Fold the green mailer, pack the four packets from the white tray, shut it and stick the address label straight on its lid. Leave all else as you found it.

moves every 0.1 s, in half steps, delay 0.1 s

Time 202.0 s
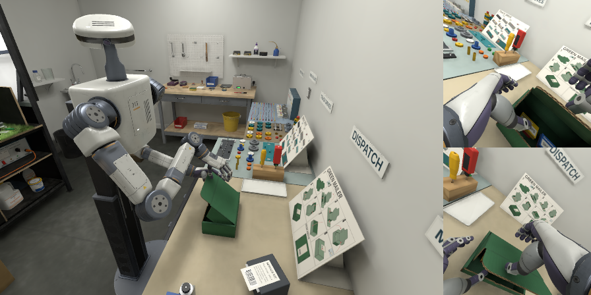C529 R496650455512599498598488483065t515507624i521587625m504587625r488588621l473588609e441630384 L493674472565548441433500426087t515504624i521402626m504403626r487403621l473405607e371638516

L500498500e509504522
L499496502e508502523
L492492507e501500526
L481486518e486490529
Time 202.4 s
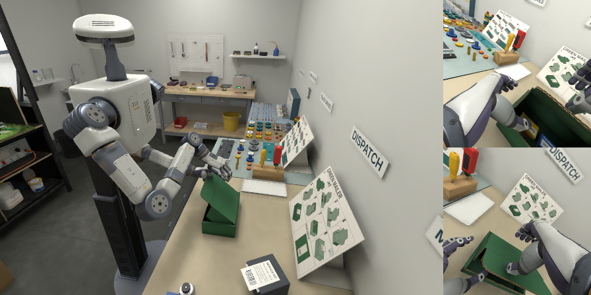C529 R496650455512599498598488483065t515507624i521587625m504587625r488588621l473588609e440630384 L493674472565548441433500426087t515504624i521402626m504403626r487402622l473405607e372638519

L474482531500502500500e477484540
L481484538498510499500
L497492540497520500500
L522504541498532503500
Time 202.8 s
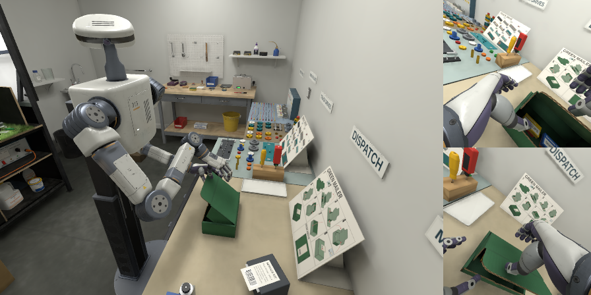C529 R496650455512599498598488483065t515507624i521587625m504587625r488588621l473588609e440630384 L489671478563547438430500428087t515504624i521402626m504403626r487402622l473405607e371636532

L540512540498538503500
L550516540498542503500
L547516538496542502500
L544514531494540501500
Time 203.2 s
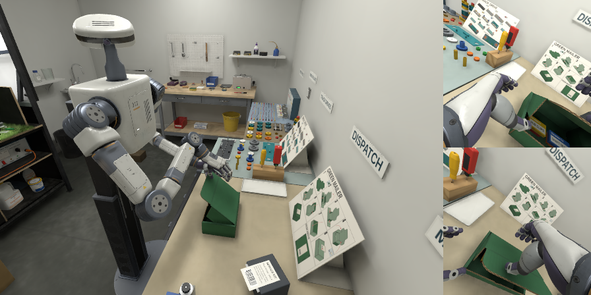C529 R497650455512599498598488483065t515507624i521587625m504587625r488588621l473588609e440630384 L494673484547547425416498446087t515504624i521402626m504403626r487402622l473405607e385634554

L539516522489538502500
L534516505483536500500
L529518492478534499500
L524518481474532498500
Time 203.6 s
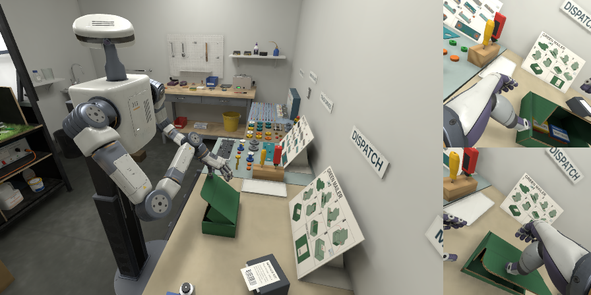C529 R496650455512599498598488483065t515507624i521587625m504587625r488588621l473588609e440630384 L501675488525541412405494470087t515504624i521402626m504403626r487402622l473405607e404628569

Rt499499500 L522518477473530500500
L524518475471530498500e554526465
L524520475472530497500
L524520475472530497500
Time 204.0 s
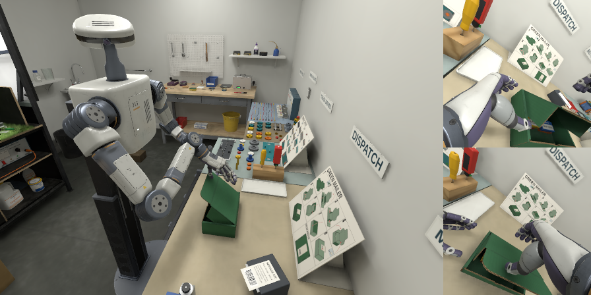C529 R496650455512599498598488483065t515507624i521587625m504587625r488588621l473588609e441630384 L505678484506524403401492492087t515504624i521402626m504403626r487402622l473405607e415631566

L522518477474530498500
Rt500498500 L518514483480524500500
L511508488487516500500
hold
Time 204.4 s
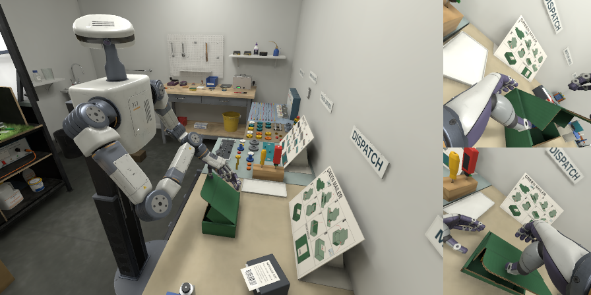C529 R497650455512599498598488483065t515507624i521587625m504587625r488588621l473588609e441630384 L509681480487506401401494513087t515504624i521402626m504403626r487402622l473405607e428636556

L500500497498502499500
hold
L500500500
hold
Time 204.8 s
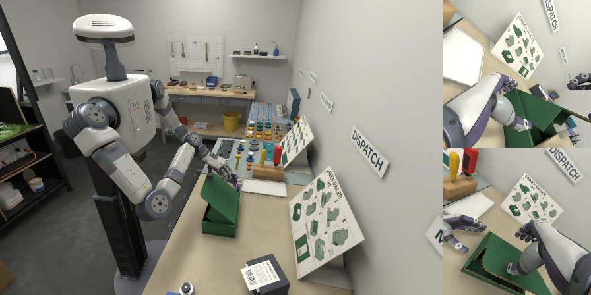C529 R496650455512599498598488483066t515506624i521587625m504587625r488588621l473588609e441630384 L509682479484504401401495516087t515504624i521402626m504403626r487402622l473405607e430636555

Lt500502500i500497499m500499499
Lt500511498i500487495m500492497r500496499l500496498
Lt498521492i500476488m500481492r500487495l499491495
Lt499526486i500476486m500477490r500478490l498482489
Lt500521485i500481487m500479488r500476488l497476482
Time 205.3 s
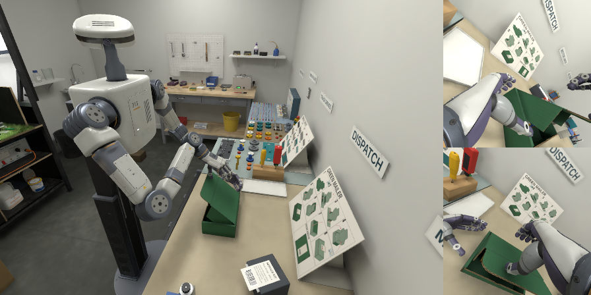C529 R496650455512599498598488483066t515506624i521587625m504587625r488588621l473588609e441630384 L510681479484504401401495516096t514519620i521385618m504390621r487394619l473401605e430636555

Lt500512490i500489491m500486490r501484491l497478481
Lt501505495i500495496m500491493r500489492
Lt501502497r500494495l499494493
Lt501499501i500502502m501501502r500501501l501502502
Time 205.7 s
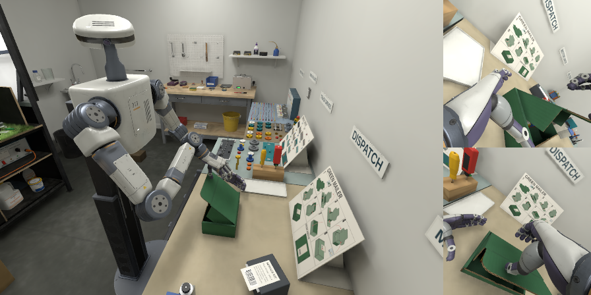C529 R497650455512599498598488483066t515506624i521587625m504587625r488588621l473588609e441630384 L510682479484504401401495516096t515536607i521370607m503371609r488372607l469376585e430636555

L499500492t500495505i500505505m501504505r500504504l502504504
L497502480t500495505i500505505m500505505
L495504464t500497502i500502501m500501500r500502502
Rt500499499 L493506452t500492505i500505503m500503501
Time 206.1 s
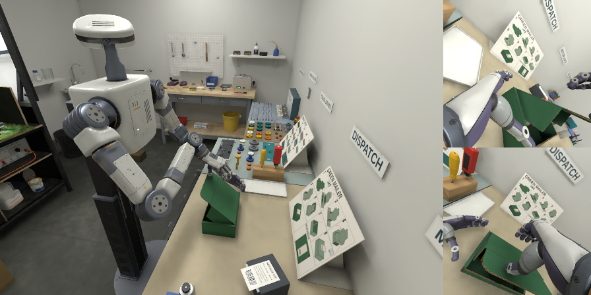C529 R496650455512599498598488483066t515506624i521587625m504587625r488588621l473588609e441630384 L509682476484504401401495516096t515532611i521375612m504375613r488375609l471380589e430637554

L491504448t500499501i500501500m500501500
L494504455t500497501i500504502m500503501
Rt500500501 L495502466t500505496i500499499m500500501l500501501
Rt500500501 L496502479t500502499
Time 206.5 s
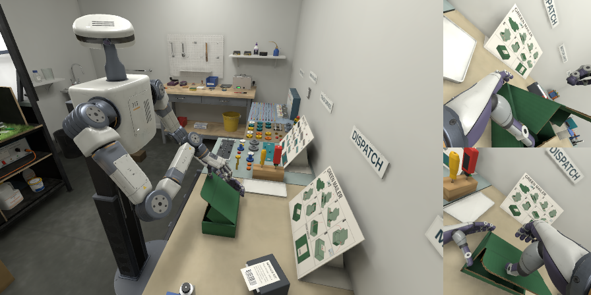C529 R496650455512599498598488483066t515506624i521587625m504587625r488588621l473588609e441630384 L508683467484504401401495516096t515529613i521378613m504377613r488375610l471380589e430639550

L497500488m500499500
Li500499500
L500500500
hold
